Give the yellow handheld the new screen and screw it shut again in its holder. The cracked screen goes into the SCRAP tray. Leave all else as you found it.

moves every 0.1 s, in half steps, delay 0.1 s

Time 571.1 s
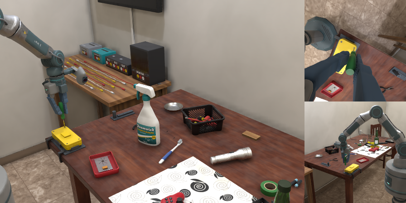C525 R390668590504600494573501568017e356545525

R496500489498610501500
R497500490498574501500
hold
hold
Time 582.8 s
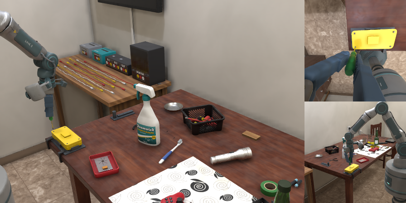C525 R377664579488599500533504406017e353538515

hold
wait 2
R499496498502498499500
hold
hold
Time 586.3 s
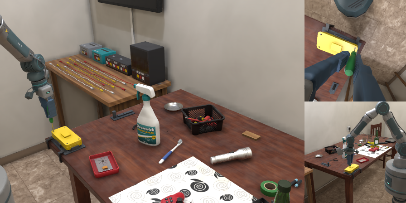C525 R376668583510599503431505573017e347537517

R507500496499618498500
R506500494499618498500
R508500491501618497500
R507500489502618499500
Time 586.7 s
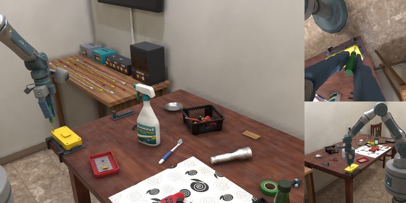C525 R378668583509599494517505598017e348540520

R505500490499618498500
R503500489497618499500
R501500489497618499500
R498500488499618498500
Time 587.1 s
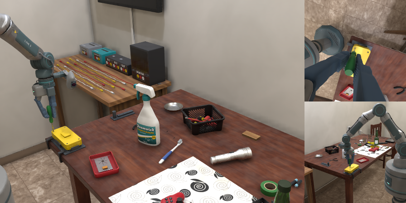C525 R379668581501599489584505554017e351541521

R496500489499618498500
R494498489497608499500
R496492495
R499486498498502501500
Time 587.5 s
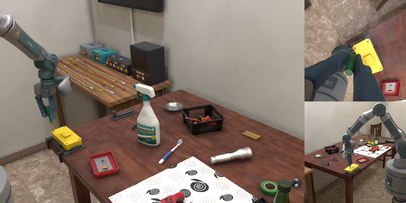C525 R378668580494599491598505480017e353541520

R501484504500440500500
R500488506502400499500
R499492509502380499500
R499494509500376500500
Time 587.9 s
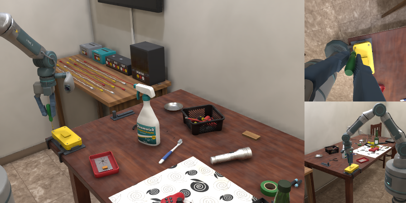C525 R379666581498599489596505526017e352541520

R498494507500376500500
R496494506502378499500
R493494504503378501500
R490494503503376501500
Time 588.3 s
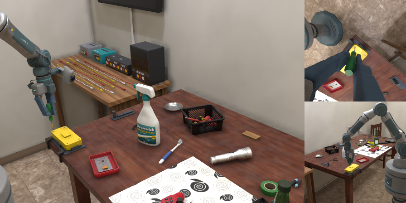C525 R378665583508599491543504590017e349540520

R490494503500376500500
R489496499500376500500
R491498497501376502500
R491498497501376502500
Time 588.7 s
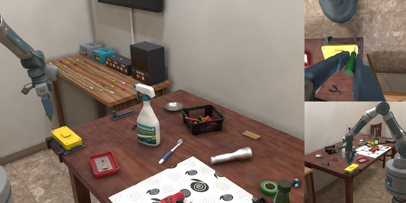C525 R376665583512599500458505590017e346537517

R492496494501376502500
R491496492500376500500
R493496492500378500500
R495498491500380500500
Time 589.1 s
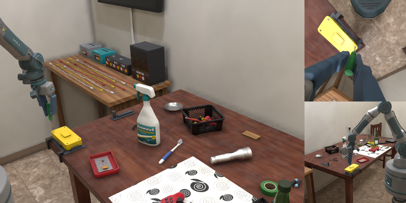C525 R375664582507599509404505526017e346535512

R497498490500382500500
R499498490500382500500
R499498490498380501500
R503498489498376501500
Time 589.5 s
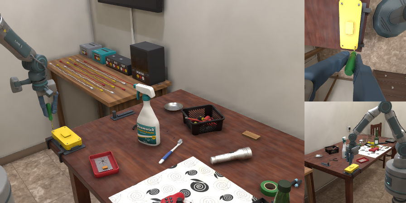C525 R374665581498599512416505446017e348534510

R504498492500376500500
R506498492500376500500
R506498494500376500500
R506496494500378500500
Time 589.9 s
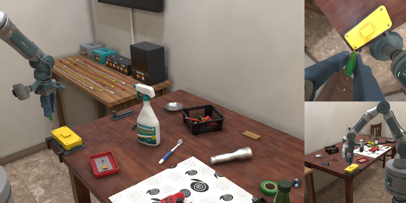C525 R376665579490599506487505401017e351536512

R503498497500414500500
R501498497499460498500
hold
hold
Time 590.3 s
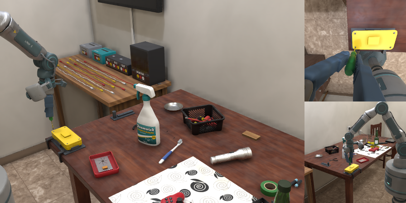C525 R377665579489599500536504407017e353538515

hold
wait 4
R497504499503498501500
R497512497503496501500
R499512496
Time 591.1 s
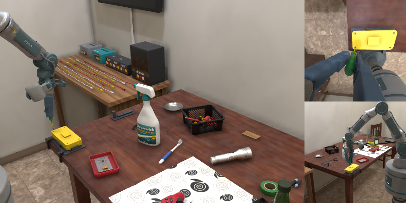C525 R376665579489599501536505407017e353538515

R499508498
R499504498
R497504499
hold
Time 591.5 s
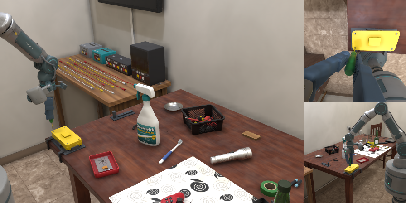C525 R377668579488599501537505407017e354539516

hold
R494500500500548500500
R490500501500598500500
R488500502500626500500
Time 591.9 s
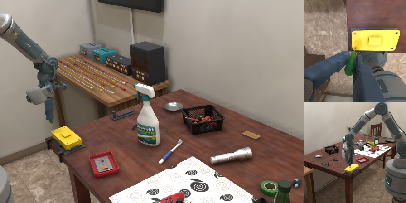C525 R376668579488599502528505404017e353538516

R489500504501628502500
R492500507501626502500
R494500508500622500500
R496500508500620500500
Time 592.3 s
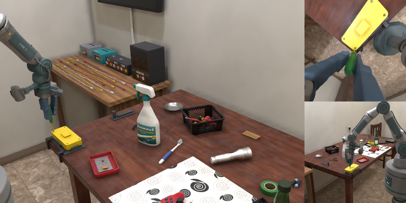C525 R375668580494599510443505418017e351536513

R498500507501618502500
R500500506501616502500
R502500506500616500500
R504500505502616499500
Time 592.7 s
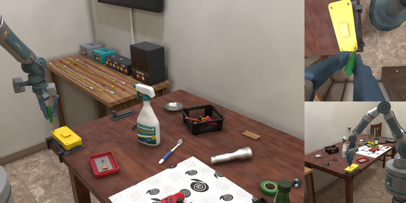C525 R375668582504599511401505487017e348536513

R506500504502618499500
R507500502502622499500
R507500502500624500500
R508500499502626499500
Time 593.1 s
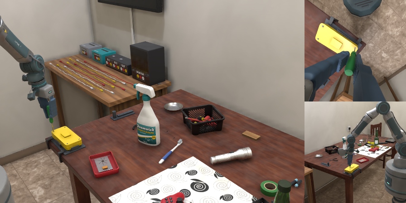C525 R376668583511599504424505564017e347537516

R510500497502628499500
R509500495501628497500
R508500493499628498500
R505500490499626498500
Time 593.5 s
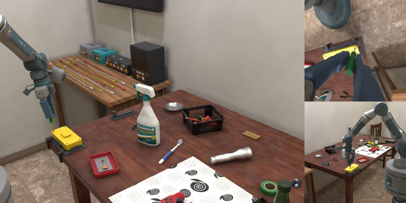C525 R378668583510599495502505600017e348540520

R504500488499626498500
R502500487499628498500
R500500487497628499500
R498500486498628501500
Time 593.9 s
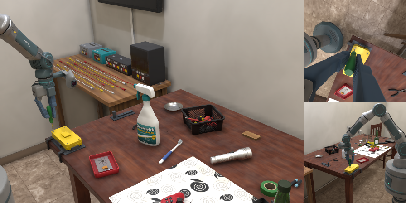C525 R379668582502599489579505561017e351541522

R494500487498626501500
R495496491498600501500
R497490497498542501500
R498484501498478501500
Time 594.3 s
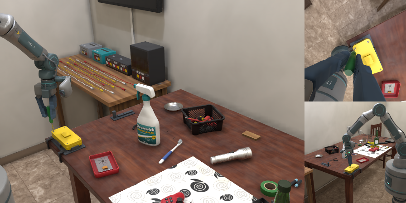C525 R378668580493599491598505482017e354541520

R499486504500422500500
R500490506500390500500
R501494508502376499500
R498494507502376499500
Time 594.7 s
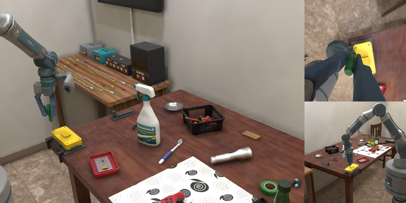C525 R379666580496599489599506512017e352541521

R496494506502376499500
R494492506502376499500
R494492506502376499500
R492494502502378499500
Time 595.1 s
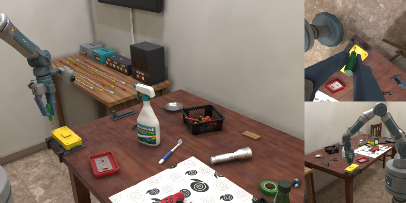C525 R378665583507599491545505589017e349540520

R492496501501378502500
R489496499501376502500
R489498497501376502500
R491498497500378500500
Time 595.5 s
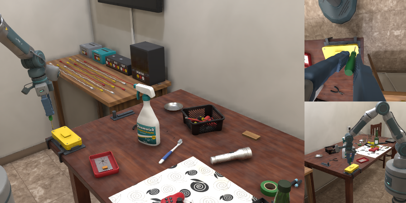C525 R377665583512599500461505592017e346537516

R492498494500380500500
R492498494500382500500
R495496491501382502500
R494498489501382502500
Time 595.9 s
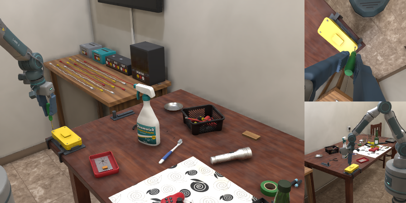C525 R375665583509599509405505531017e346535512

R497496490500380500500
R499498490500380500500
R501498489500378500500
R503498489500376500500
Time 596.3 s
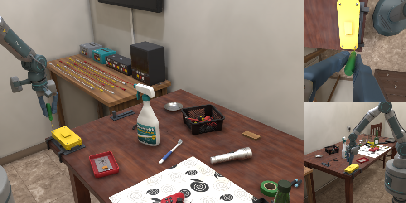C525 R374665581499599512413505450017e348534510

R503496491499376498500
R504498492499376498500
R504498494500376500500
R507498496500386500500
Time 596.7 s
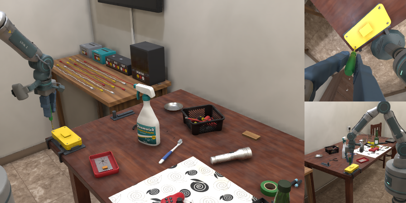C525 R375665579490599507482506402017e351536512

R505498496499428498500
R501498497499472498500
hold
hold
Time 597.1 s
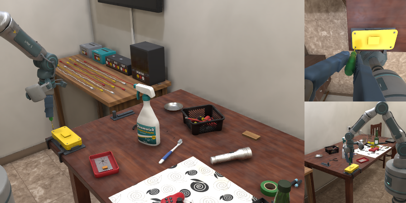C525 R377665579488599501535505406017e353538514

hold
hold
R497498499500498500500
hold
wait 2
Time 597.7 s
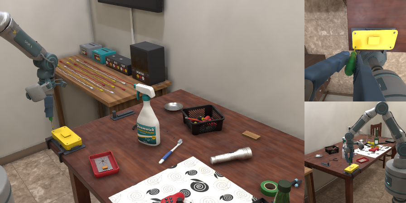C525 R376665579488599501536505407017e353538515

R499504496500498500500
R497510497500496500500
R497512499
R497508499
R499506498
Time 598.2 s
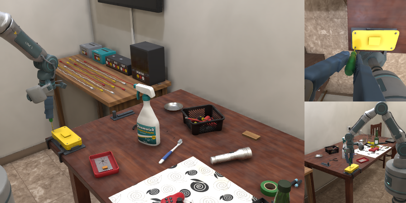C525 R376667579488599500537505407017e353538516

R499504498
hold
hold
R494500500500550500500
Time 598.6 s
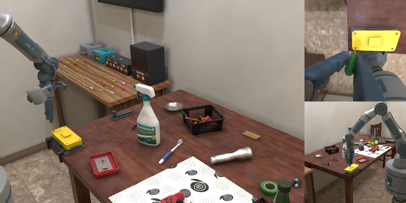C525 R376668579488599501537505407017e354539516

R490500501500600500500
R488500502500626500500
R489500504500626500500
R492500507500624500500
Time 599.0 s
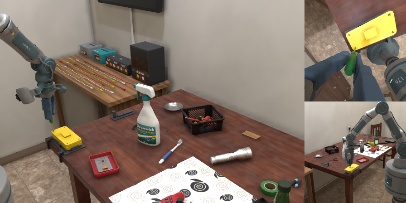C525 R375668579491599507483505402017e352537514

R494500508500622500500
R496500508501620502500
R498500507501618502500
R500500506501616502500
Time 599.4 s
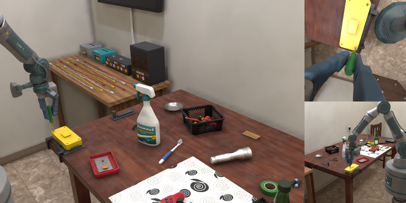C525 R374668581500599511414505449017e349536513

R502500506501614502500
R504500505502616499500
R506500504502618499500
R505500503502622499500
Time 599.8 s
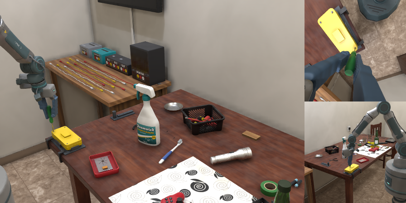C525 R375668583507599509402505517017e347536514

R507500502500624500500
R508500499500626500500
R510500497502628499500
R508500493502628499500
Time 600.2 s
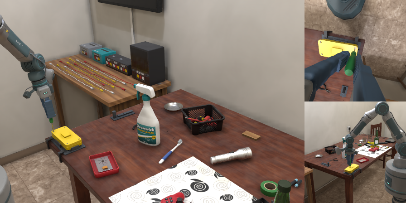C525 R377668583511599499459506591017e347539519

R508500491501628497500
R506500492499628498500
R505500490499628498500
R503500489500626500500
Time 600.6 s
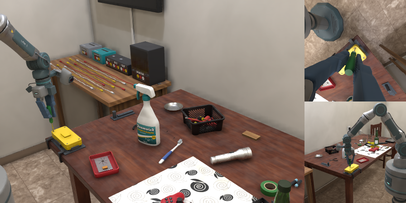C525 R378668582507599491545505589017e349541521

R500500487500626500500
R498500486498628501500
R494500487498628501500
R494496489498600501500
